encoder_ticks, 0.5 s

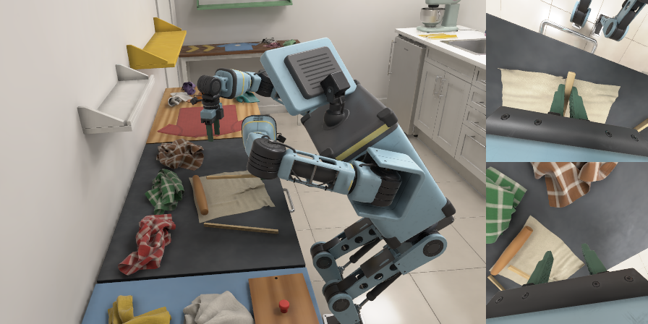R joints 151 43 -98 87 107 -101 67, 564 -272 962, -1 -2 -100, -40 -92 2, 55. L joints 141 -2 -93 97 -74 84 104, 387 -100 859, -2 -1 -100, -11 99 -1, 11. Torso joints 265. Base. Camera 517 1195 1600, -4 -88 -46, -100 7 -4
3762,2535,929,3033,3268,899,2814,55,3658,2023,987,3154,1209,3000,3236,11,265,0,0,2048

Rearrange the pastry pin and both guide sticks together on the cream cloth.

3757,2516,926,3009,3266,906,2908,55,3645,2064,1012,3163,1215,3045,3000,7,265,0,0,2048
